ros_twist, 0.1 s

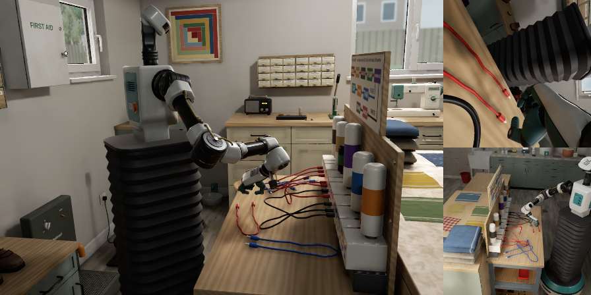R 271 -315 61, 32 41 -86, -77 64 2, 11, tips 18 28 106, 18 65 108, 6 44 75, -10 41 67, -21 39 60. Base. Camera -593 -1491 593, 51 83 -22, 85 -53 -4

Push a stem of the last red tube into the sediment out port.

twist: {linear: {x: -0.002, y: 0.014, z: 0.006}, angular: {x: -0.03, y: 0.00, z: 0.00}}
gripper: {position: 0.011}
thumb: {thumb_x: 0.000, thumb_y: 0.000, thumb_z: 0.000}
index: {index_x: 0.000, index_y: 0.000, index_z: 0.000}
middle: {middle_x: 0.000, middle_y: 0.000, middle_z: 0.000}
ring: {ring_x: 0.000, ring_y: 0.000, ring_z: 0.000}
little: {little_x: 0.000, little_y: 0.000, little_z: 0.000}
cmd_vel: {linear: {x: 0.002, y: -0.027}, angular: {z: 0.09}}
